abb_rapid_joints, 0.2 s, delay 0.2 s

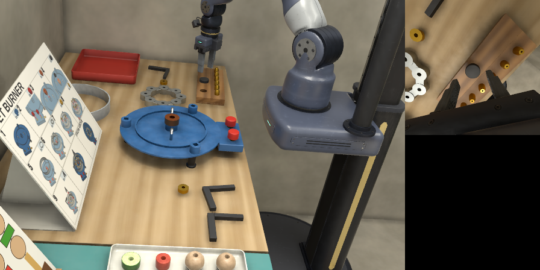R joints 49 45 95 0 40 -11, 341 -324 83, 0 0 -100, -61 -79 0, 54. Torso joints 550. Base. Camera 486 1201 701, -9 -86 -51, -99 4 11
MoveAbsJ [49.1,44.9,95.3,-0.1,39.6,-11.3], vmax, fine, tool0;
g_MoveTo 53.8;
Set_torso [549.7];
Set_base [0.0,0.0,0.0];

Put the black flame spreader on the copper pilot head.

MoveAbsJ [49.2,50.0,95.2,-0.1,34.5,-11.4], vmax, fine, tool0;
Set_base [0.1,0.0,0.0];
